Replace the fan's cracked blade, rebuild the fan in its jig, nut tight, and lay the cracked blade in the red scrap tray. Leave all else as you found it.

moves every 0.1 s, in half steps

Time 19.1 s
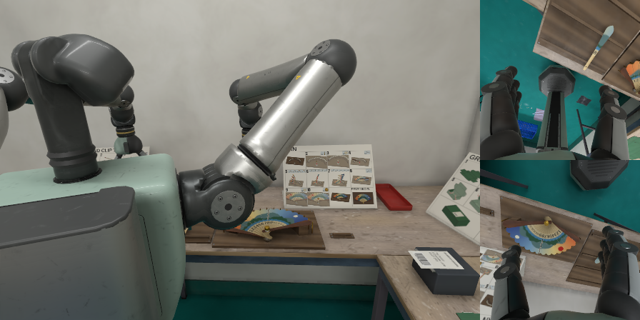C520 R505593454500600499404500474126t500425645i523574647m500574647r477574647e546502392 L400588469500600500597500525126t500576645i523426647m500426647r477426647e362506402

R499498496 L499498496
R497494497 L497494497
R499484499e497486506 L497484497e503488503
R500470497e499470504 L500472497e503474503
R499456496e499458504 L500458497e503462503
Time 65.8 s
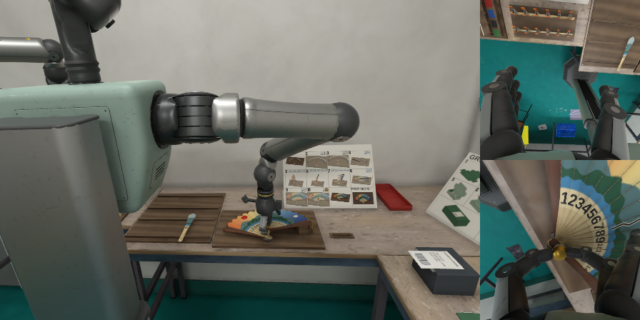C520 R517647462502600505536495593015t500482629i523602630m500515631r477602629e559537412 L335554498500600500599500489126t500576645i523426647m500426647r477426647e291478439

Rt500506496i500494505m500490494r500494505
Ri500494505m500491495r500494505
R500498497500490500500t500507497i500494505m500491496r500494505
R499498499500468500500i500494505r500494505
R499498499500440500500i500493505r500493505
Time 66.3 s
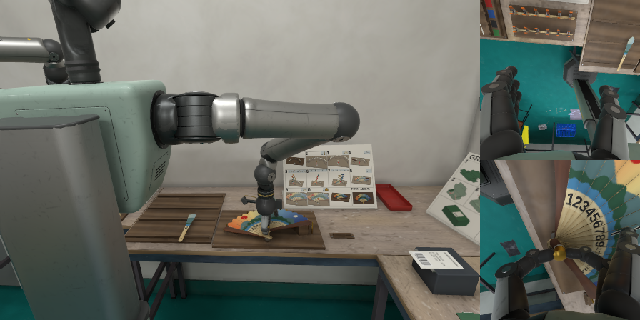C520 R517647462502600505526495596013t500483628i523594637m500514630r477594636e559537412 L335554498500600499599500489126t500576645i523426647m500426647r477426647e291478439

R499498499500414500500t500506497m500490495r500493504e501492499
R499498499500396500500r500494504
R499498499500390500500i500497502r500494504
R497498497499390501500i500497502r500494503
R497498497499390501500r500497501
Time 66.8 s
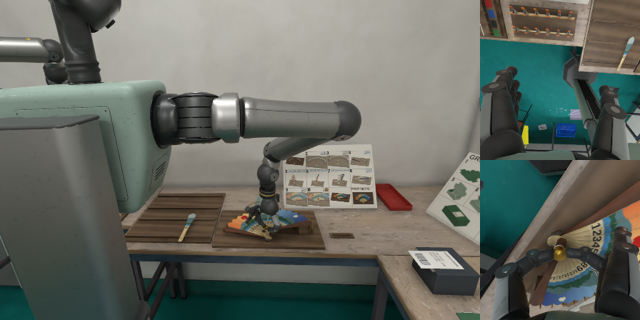C520 R516647462496600503431495572013t500483628i523587641m500514630r477583643e559536410 L335554498500600499599500489126t500576645i523426647m500426647r477426647e291478439

R499498499500390500500
R500498497500390500500r500497501e500494511
R499498496500390500500r500495502
R499498499500390500500
R500498497500390500500
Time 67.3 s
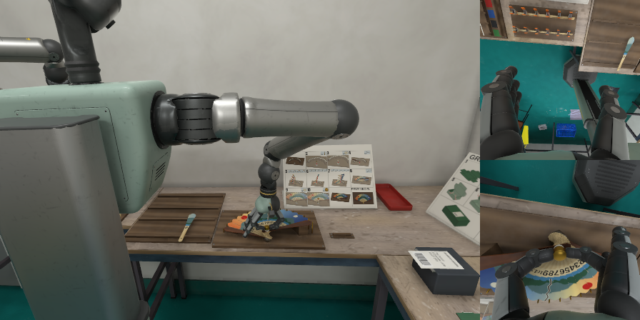C520 R516647461495600499401495487013t500483628i523586642m500514630r477579644e559535413 L335554498500600499599500489126t500576645i523426647m500426647r477426647e291478439

R500498497500390500500
R500498497500390500500e496496521
R500498497500390500500
R500498497501390499500
R500498497500390500500
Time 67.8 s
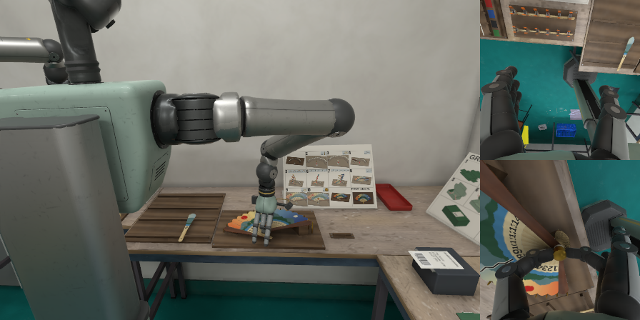C520 R516647461499600495470495405013t500483628i523586642m500514630r477578645e558535417 L335554498500600499599500489126t500576645i523426647m500426647r477426647e291478439

R500498497500390500500e496494518
R499498499500388500500
R499498499500388500500
R501500499500390500500
R501498499500390500500
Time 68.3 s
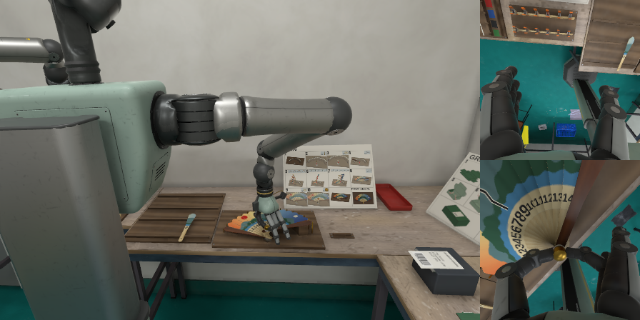C520 R517647461503600496567495426013t500483628i523586642m500514630r477578645e558534420 L335554498500600499599500489126t500576645i523426647m500426647r477426647e291479439

R501498499500390500500e499494504
R500498500500410500500
R499498499500452500500
hold
hold
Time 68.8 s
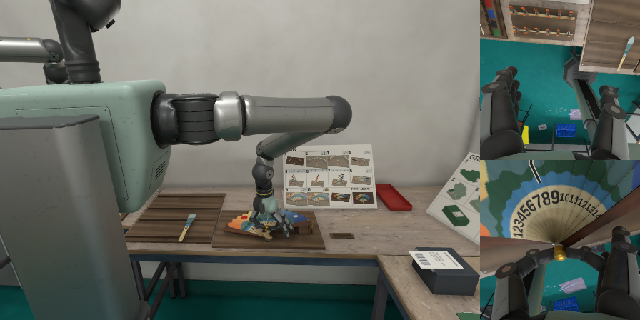C520 R517647461505600498595495469013t500483628i523586642m500514630r477578645e558533420 L335554498500600499599500489126t500576645i523426647m500426647r477426647e291478439

hold
Rt500503499m500494498
Rt500501500m500499500
Rt500499500m500501500
hold
Rt500499499m500500499
Rt500498500m500501500
Rt500497500m500502500
hold
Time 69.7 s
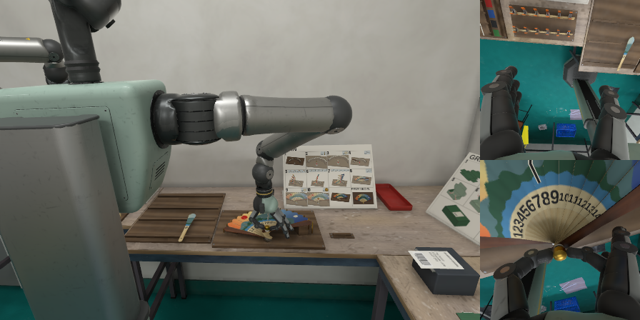C520 R517647461505600498595495468019t500481628i523586642m500517631r477578645e558533420 L335554498500600499599500489126t500576645i523426647m500426647r477426647e291478439

hold
Rt500501500i500506496r500509495
R499498499500520500500t500501500i500511492r500516491
R499498499501562499500i500512491r500517490
R500500497501594499500i500510492r500512492
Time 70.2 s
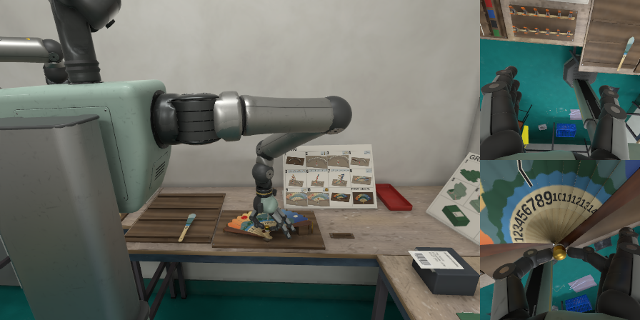C520 R517647461505600497586494449020t500480628i523595636m500518631r477592637e557534420 L335554498500600499599500489126t500576645i523426647m500426647r477426647e291478439

R499498499501604501500i500507494r500509493e499502501
R499498499501606501500r500506495
R499498499500606500500r500504497
R499500496500608500500r500503498
R499498499500604500500i500501499e500500497
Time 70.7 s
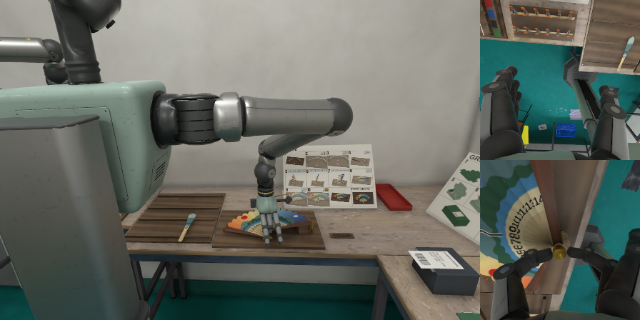C520 R516647461501600495515495401020t500480628i523601630m500518631r477601630e558535418 L335554498500600499599500489126t500576645i523426647m500426647r477426647e291478439

R499498499500606500500
R497498500500608500500
R499500499500606500500
R499498499500606500500
R499498499500606500500
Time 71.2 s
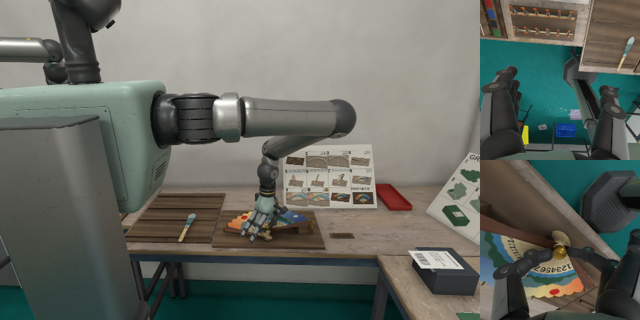C520 R516647461496600496425494434020t500480628i523602629m500518631r477602629e559535415 L335554498500600499599500489126t500576645i523426647m500426647r477426647e291478439

R499498499501606499500e503498489
R499500499501606499500
R500498500501608501500
R500498500501588501500
R500498497500544500500
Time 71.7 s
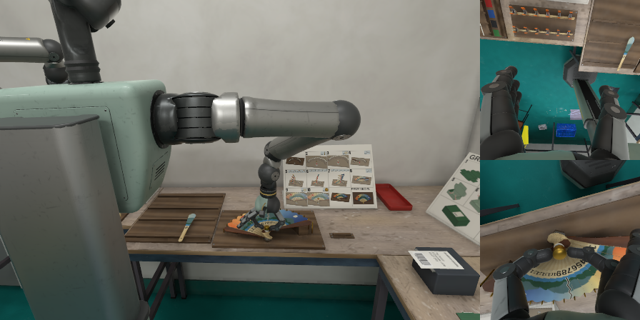C520 R516647462495600502405495532020t500480628i523602629m500518631r477602629e559535411 L335554498500600499599500489126t500576645i523426647m500426647r477426647e291478439

hold
hold
hold
Rt500503501m500496500
Rt500505501m500495500
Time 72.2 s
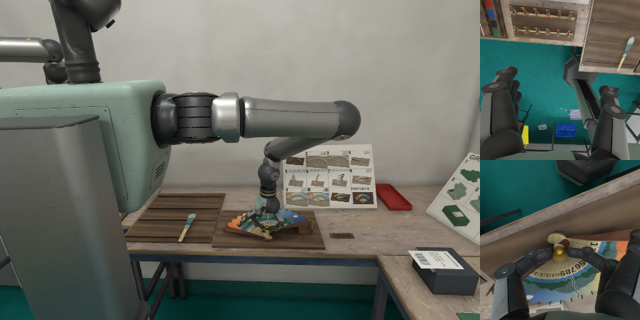C520 R516647461495600502407495537018t500481629i523602629m500516631r477602629e559535411 L335554498500600499599500489126t500576645i523426647m500426647r477426647e291478439

Rm500495500
Rt500500499m500498499
Rt500502498i500498502m500494496r500499501
Rt500504496i500494505m500490494r500495504
R499500499500490500500t500506496i500494505m500490494r500492506
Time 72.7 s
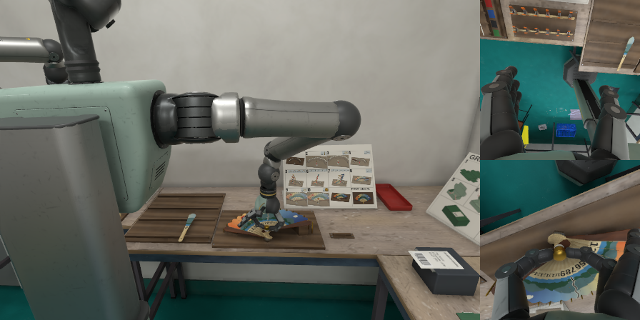C520 R516647461495600502407495536014t500483628i523599632m500514630r477599632e559535411 L335554498500600499599500489126t500576645i523426647m500426647r477426647e291478439

R499498499500468500500t500506497i500494505m500490495
R499498499500440500500i500494505r500494505
R499498499500410500500i500493505r500493504e498496516
R500498497500392500500i500493505r500493504
R500498497500388500500i500493504r500493504
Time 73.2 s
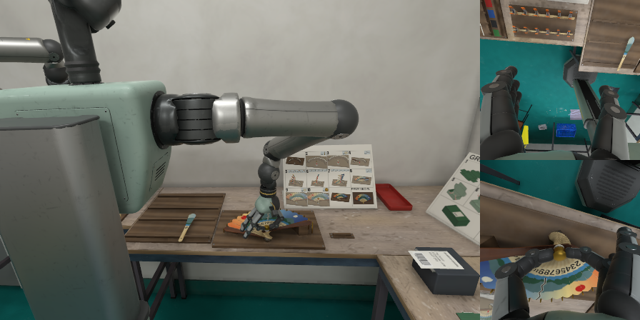C520 R516647461495600498403495474014t500483628i523591639m500514630r477589639e559535413 L335554498500600499599500489126t500576645i523426647m500426647r477426647e291479439

R500498497500386500500i500493504r500493504
R500498497500386500500e496496521
R500498497500384500500i500494503r500493504
R500498497500386500500
R500498497500388500500e496494518
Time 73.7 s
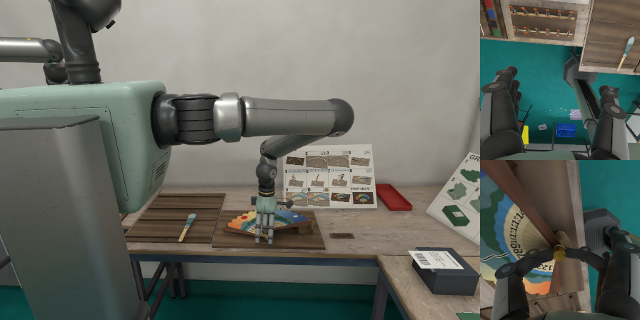C520 R517647461499600494487494401013t500483628i523581644m500514630r477580645e558535418 L335554498500600499599500489126t500576645i523426647m500426647r477426647e291478439

R499498499500386500500i500496502r500498501
R500498500500386500500
R501498499500386500500
R501496499500386500500
R499492499500386500500e501492501
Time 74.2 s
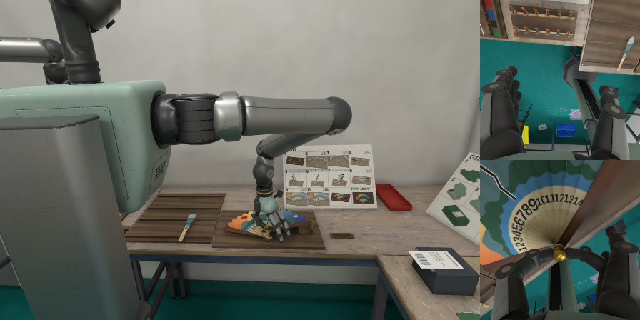C520 R517647461504600496574494433014t500483628i523578645m500514630r477578645e557534420 L335554498500600499599500489126t500576645i523426647m500426647r477426647e291478439

R499492499500408500500e503490500
R499494499500452500500
hold
hold
hold
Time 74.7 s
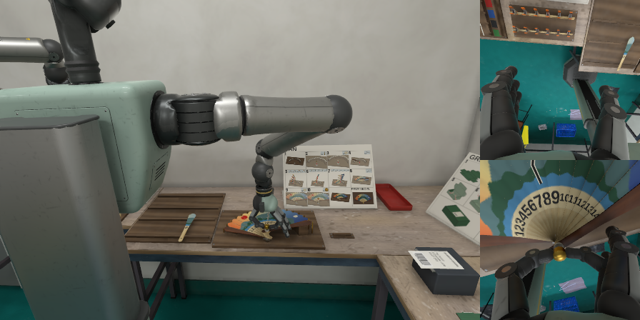C520 R517646461505600498595494469014t500483628i523578645m500514630r477578645e558533420 L335554498500600499599500489126t500576645i523426647m500426647r477426647e291478439

R500480497
R507462499501504501500
R540462500500522500500
R579474501499542499500
R606488502499554499500
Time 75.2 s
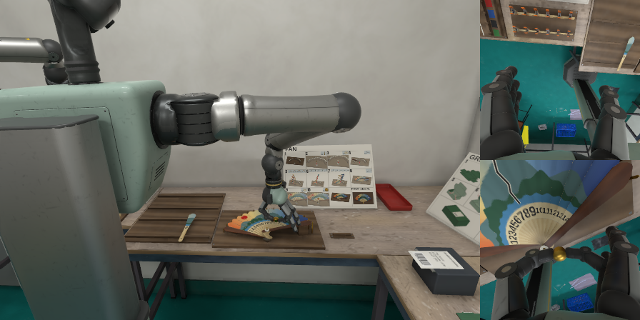C520 R528639462505600497586494450013t500483628i523578645m500514630r477578645e560531412 L335554498500600500599500489126t500576645i523426647m500426647r477426647e291478439

R620496502499560499500
R626498505500562497500
R624498504500562497500
R623498505499562499500
R624498504499564499500
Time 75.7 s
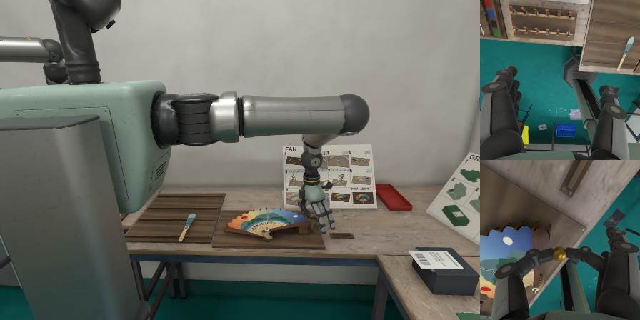C520 R559639463503600493549492413013t500483628i523578645m500514630r477578645e561531404 L336554498500600500599500489126t500576645i523426647m500426647r477426647e291478439

R623496505499564499500e498494527
R622498504497562497500
R613508507499556496500
R598528502500548497500
R562546501500530497500
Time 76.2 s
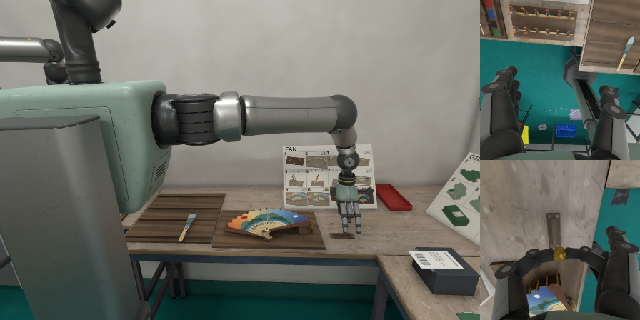C520 R592644465499600491494491401013t500483628i523578645m500514630r477578645e559532416 L336554498500600500599500489126t500576645i523426647m500426647r477426647e291478439

R528560500500514497500
R507560499
R500548497
R499526499
hold
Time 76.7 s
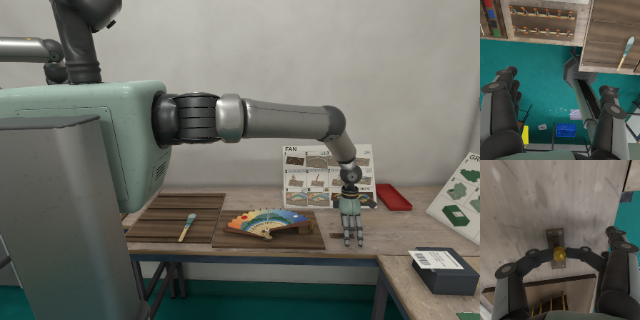C520 R594657465499600490490490401013t500483628i523578645m500514630r477578645e556540424 L336554498500600500599500489126t500576645i523426647m500426647r477426647e291478439

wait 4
R499496499
hold
hold
hold
R499500501
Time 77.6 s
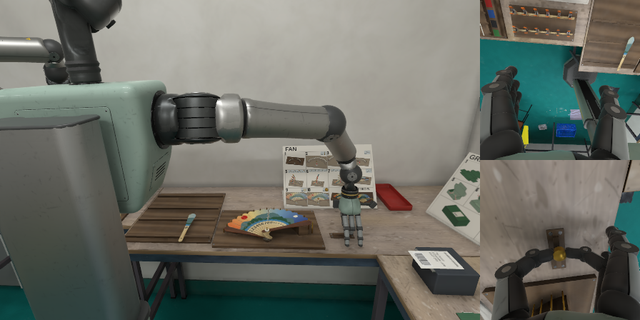C520 R594656465499600491491490401013t500483628i523578645m500514630r477578645e556540424 L336554498500600499599500489126t500576645i523426647m500426647r477426647e291478439

R500502503
R499504501
R497506500
R499506499
R499504499
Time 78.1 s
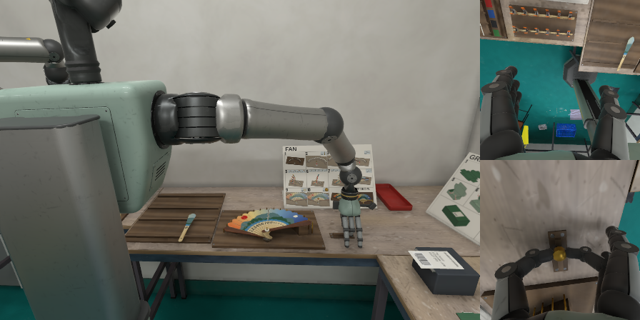C520 R594659465499600490490490401013t500483628i523578645m500514630r477578645e555541426 L336554498500600499599500489126t500576645i523426647m500426647r477426647e291478439

R499504499
R497504497
R497506497
R499506499
R499506499
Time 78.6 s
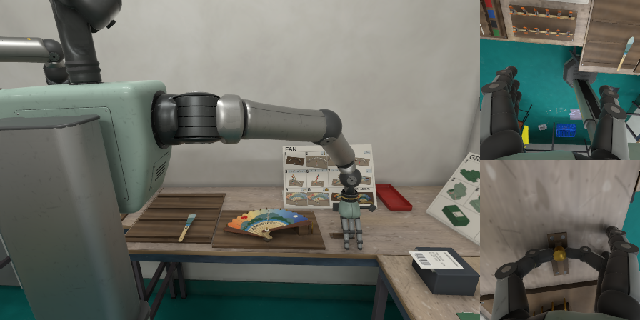C520 R594661465499600490490490401013t500483628i523578645m500514630r477578645e554543427 L336554498500600500599500489126t500576645i523426647m500426647r477426647e291478439

R499504499
R499496499
hold
hold
hold
